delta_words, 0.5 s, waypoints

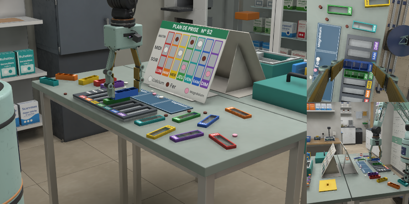R -113 462 1637, -1 100 1, -79 0 -62, 105. Base. Camera 546, 0 30 95, 100 1 0

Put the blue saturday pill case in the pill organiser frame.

R right 22 down 25 near 29 tipnear 1 tipright 1 close 9 B500499500
